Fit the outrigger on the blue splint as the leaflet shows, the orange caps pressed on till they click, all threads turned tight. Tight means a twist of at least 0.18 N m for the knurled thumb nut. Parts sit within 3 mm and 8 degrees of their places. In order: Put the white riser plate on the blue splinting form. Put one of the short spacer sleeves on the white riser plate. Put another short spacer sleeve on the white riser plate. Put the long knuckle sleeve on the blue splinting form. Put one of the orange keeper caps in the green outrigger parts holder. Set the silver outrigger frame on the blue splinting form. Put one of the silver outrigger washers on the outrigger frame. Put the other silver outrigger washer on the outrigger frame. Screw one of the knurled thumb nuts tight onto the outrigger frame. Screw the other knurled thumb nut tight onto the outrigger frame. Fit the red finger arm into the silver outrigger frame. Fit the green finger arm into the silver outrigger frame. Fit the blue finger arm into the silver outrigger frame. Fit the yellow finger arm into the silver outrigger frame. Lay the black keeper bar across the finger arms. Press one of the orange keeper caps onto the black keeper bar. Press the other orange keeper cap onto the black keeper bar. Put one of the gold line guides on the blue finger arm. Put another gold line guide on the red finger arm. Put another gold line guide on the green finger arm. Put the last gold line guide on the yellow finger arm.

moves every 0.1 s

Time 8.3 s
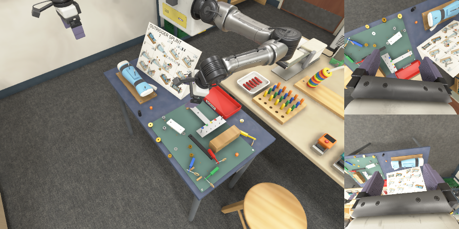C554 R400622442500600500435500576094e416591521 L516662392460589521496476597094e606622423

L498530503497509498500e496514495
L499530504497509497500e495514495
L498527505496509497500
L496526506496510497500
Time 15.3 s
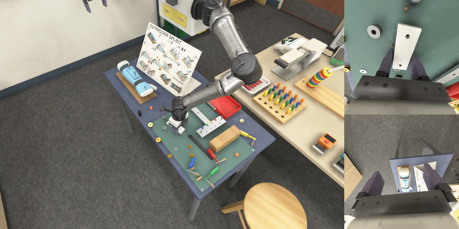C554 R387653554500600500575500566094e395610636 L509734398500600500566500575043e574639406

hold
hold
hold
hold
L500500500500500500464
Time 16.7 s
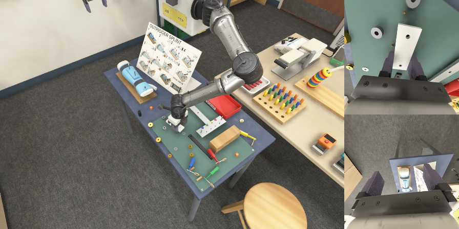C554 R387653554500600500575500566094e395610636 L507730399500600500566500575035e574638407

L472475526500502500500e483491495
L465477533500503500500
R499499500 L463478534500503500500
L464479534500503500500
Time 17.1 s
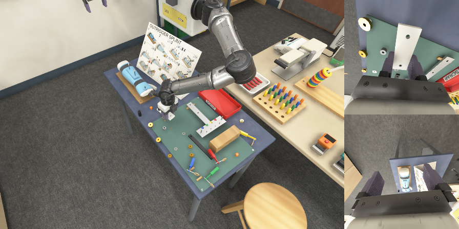C554 R387653554500600500575500566094e395611636 L493719412500600499569500572035e565635404

L464479535501503500500
L463479535501503500500
L463480535500503500500e460492498
L463481535500504500500e455491501
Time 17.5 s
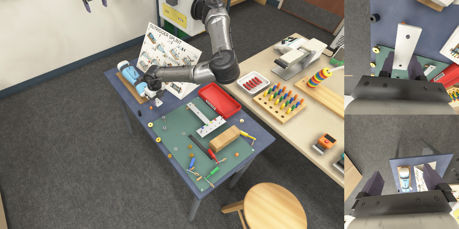C554 R387653554500600500575500566094e395611635 L477710427501600500572500569035e548633402

L463482535500504500500e456493503
L462484536501503501500e455496506
L462486536501503501500e453495509
L462486536500503500500
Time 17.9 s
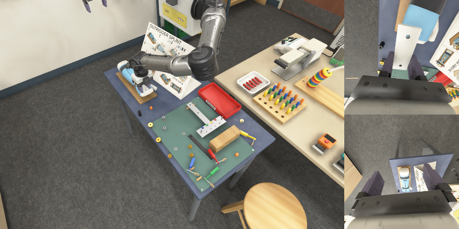C554 R387653554500600500575500566094e395611635 L460703443500600500576500565035e527630405

L462487536500502500500
L462488537500502500500
L462489537500503500500
L463489535500503500500e458495522
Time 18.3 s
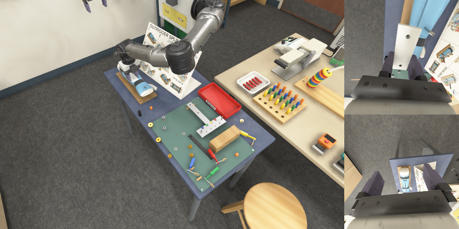C554 R387653554500600500575500566094e395611635 L443698459501600500578500562035e506629412

L466489532500503501500e463494522
L474491525500502501500e471498519
L483495517500502500500e482499513
L492498508e492499506
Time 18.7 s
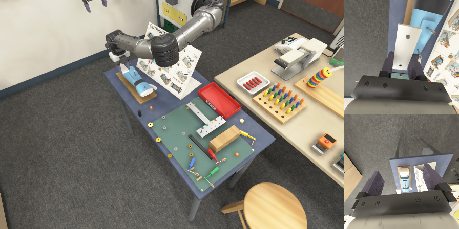C554 R387653554500600500575500566094e395610636 L431694470500600500581500559035e493628421

L498499502e497500502
hold
hold
L500501500
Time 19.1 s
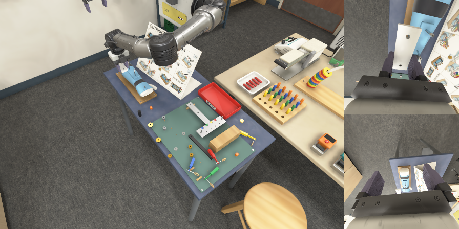C554 R387653554500600500575500566094e395610636 L430694470500600500581500559035e492628421

hold
L504501503
L511503507
L517505511
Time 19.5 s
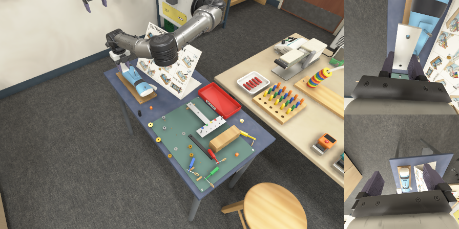C554 R387653554500600500575500566094e395610636 L433694472500600500581500559035e493628421

L520506514
L520506515
L518506514
L513507509
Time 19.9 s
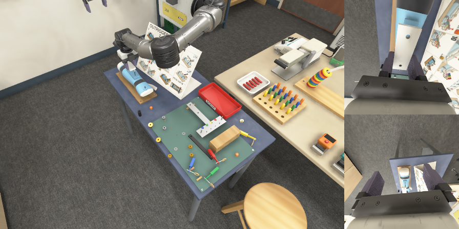C554 R387653554500600500575500566094e395610636 L441697478500600500581500559035e494630420

L506508504
L502511501
L500516500
L500521500e498509502
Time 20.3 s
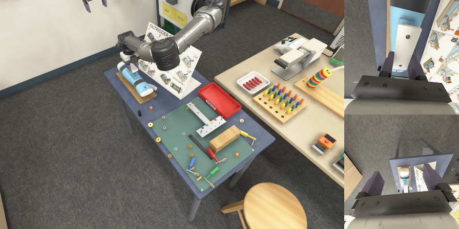C554 R387653554500600500575500566094e395610636 L443702479500600500581500559035e494633420

L500523500
L500520500
L500514500
L500507500
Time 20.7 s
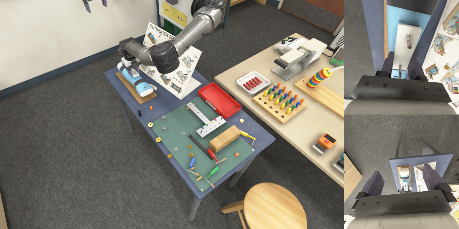C554 R387653554500600500575500566094e395610636 L443711479500600500581500559035e493638421

hold
hold
L500500500500499500510
L500500500500499500509
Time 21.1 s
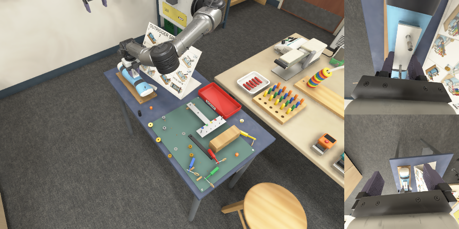C554 R387653554500600500575500566094e395610636 L443711479500600500580500560035e493638421

hold
hold
hold
hold
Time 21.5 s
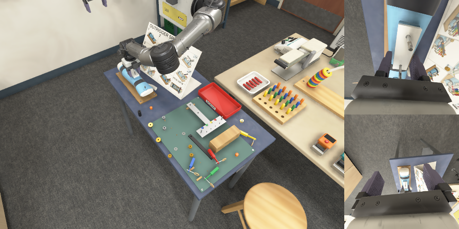C554 R387653554500600500575500566094e395610636 L443711479500600500580500560044e493638421

hold
hold
L501491499
L502481497
L506472490
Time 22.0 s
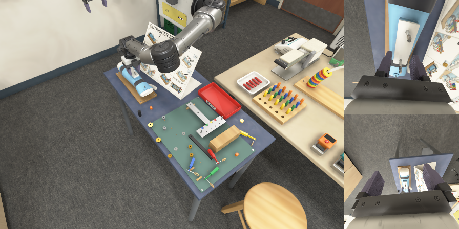C554 R387653554500600500575500566094e395610636 L443706478500600500580500560044e494636420

L511468482
L519479472
L525496464500501500500e537490478
L528508461
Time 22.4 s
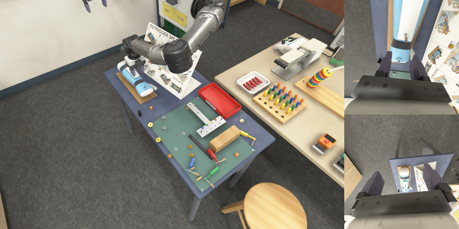C554 R387653554500600500575500566094e395610636 L452699465500600500581500559044e506629412

L527513461
L526516462
L526518462
L526518463
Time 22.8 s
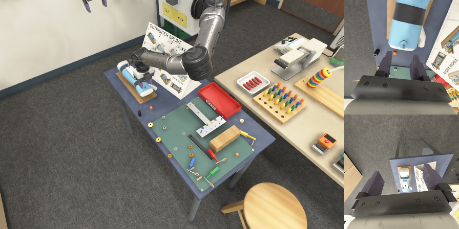C554 R387653554500600500575500566094e395610636 L464706449500600500581500559044e525631405

L526519462e540504491
L525519463e536503494
L526519462500500500500e536504496
L526518463e536503497
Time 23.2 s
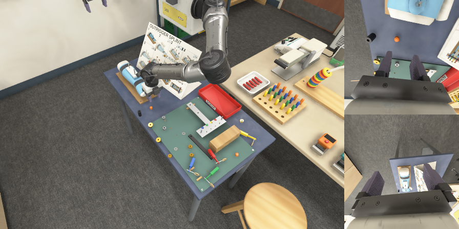C554 R387653554500600500575500566094e395610636 L476715432500600500581500559044e542633403

L526518463
L524517464
L522516468
L516512476500501500500
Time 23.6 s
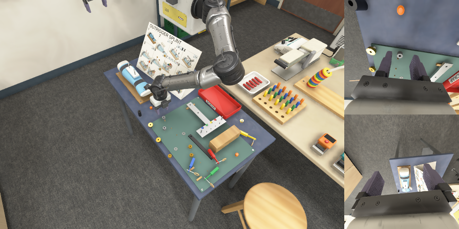C554 R387653554500600500575500566094e395609636 L486722418500600500581500559044e555635403

L511508483
L505503492
hold
L500500500
hold
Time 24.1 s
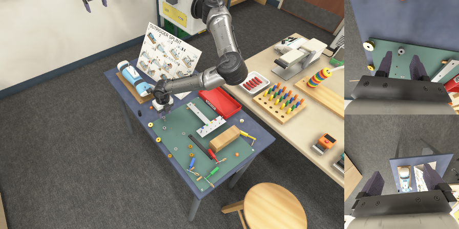C554 R387653554500600500575500566094e395609636 L488723415500600500581500558044e558636403

L500502500500500500486
L499509500
L499517500
L500519500
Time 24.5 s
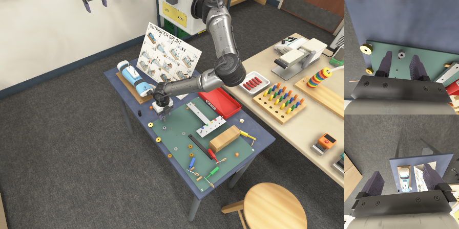C554 R387653554500600500575500566094e395609636 L488728414500600500581500558043e557638403

L500518500
L500514500
L500510500e494503500
L500505500
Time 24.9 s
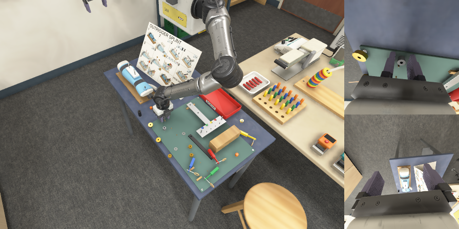C554 R387653554500600500575500566094e395610636 L488734415500600500581500558030e554641404

hold
hold
hold
L500500500500499500470
hold
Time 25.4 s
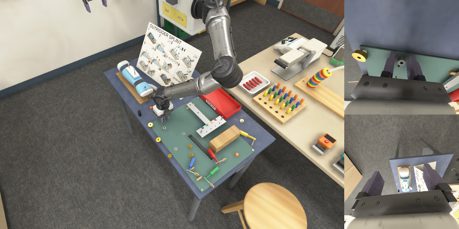C554 R387653554500600500575500566094e395610636 L488734414500600500581500559030e554640403

hold
hold
hold
hold
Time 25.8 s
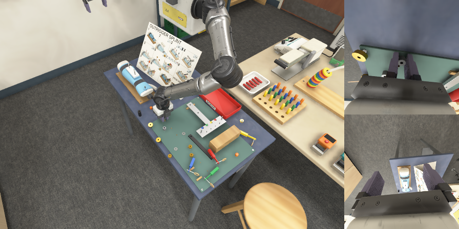C554 R387653554500600500575500566094e395610636 L488734414500600500581500559017e554641403

hold
hold
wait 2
L499491501
L497481504
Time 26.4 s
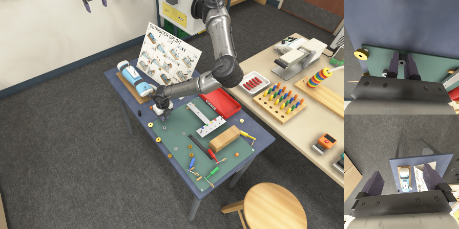C554 R387653554500600500575500566094e395610636 L488731415500600500581500559017e555640403

L491475514
L483473524
L477474532
L475475535e473490499
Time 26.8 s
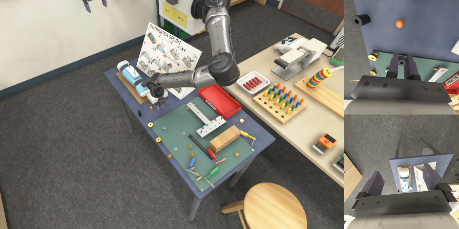C554 R387653554500600500575500566094e395610636 L480720426500600500581500559017e550636403

L475476537
L475476536
L475477537
L475477537
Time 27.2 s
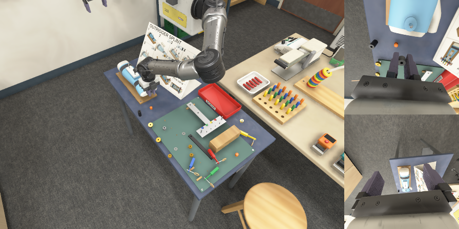C554 R387653554500600500575500566094e395610636 L469709442500600500581500559017e536633403

L474478537e462491507
L474479537e459489510
L474479537
L475481538
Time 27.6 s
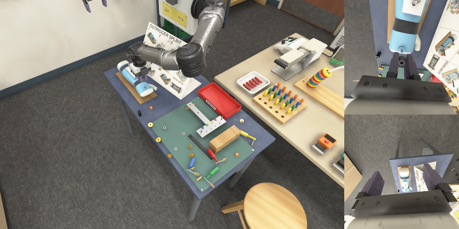C554 R387653554500600500575500566094e395610636 L457700458500600500581500559017e519629407

L473484539
L472487540
L472491540500499500500
L473494540e459499525
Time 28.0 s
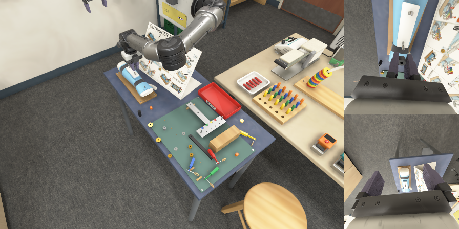C554 R387653554500600500575500566094e395610636 L445695475500600500580500560017e500628416

L474496539e461499527
L475497536e466500527
L481499527e475501521
L488500518
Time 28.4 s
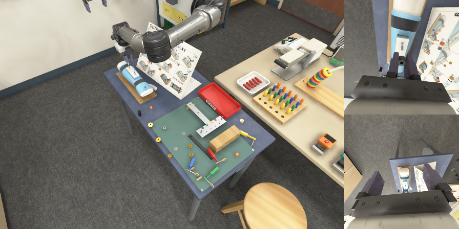C554 R387653554500600500575500566094e395610636 L435694489500600500580500560017e486628427

L494500508
hold
hold
hold
L500507500
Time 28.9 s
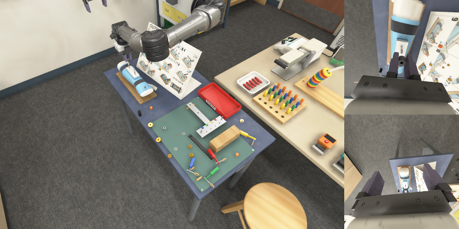C554 R387653554500600500575500566094e395610636 L434694490500600500580500560017e484628428

L500514500
L500514500
L500511500
L500511500
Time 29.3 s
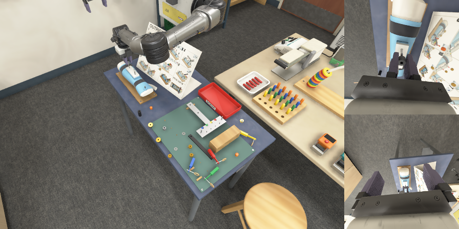C554 R387653554500600500575500566094e395610636 L434699490500600500580500560017e483632429

L500514500
L500518500
L501519500
L500515500
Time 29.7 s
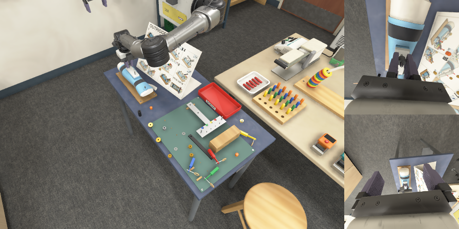C554 R387653554500600500575500566094e395610636 L434707490500600500580500560017e483636429

L500509500
L500504500
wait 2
L500501500500500500510
L500501500500500500507
hold
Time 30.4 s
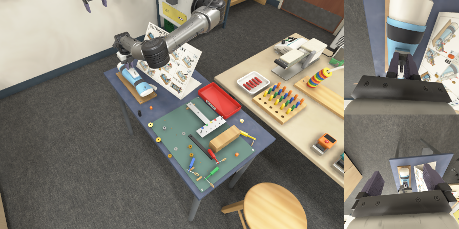C554 R387653554500600500575500566094e395610636 L434709490500600500580500560017e483638430

hold
hold
hold
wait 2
L500489500500500500506
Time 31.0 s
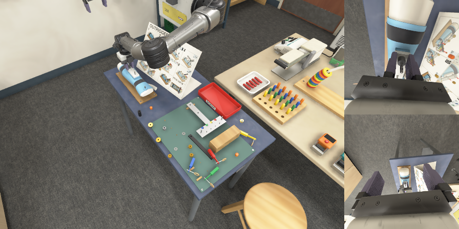C554 R387653554500600500575500566094e395610636 L434709490500600500580500560024e483638430

L501478499
L504469492e506477492
L509466483
L518475469
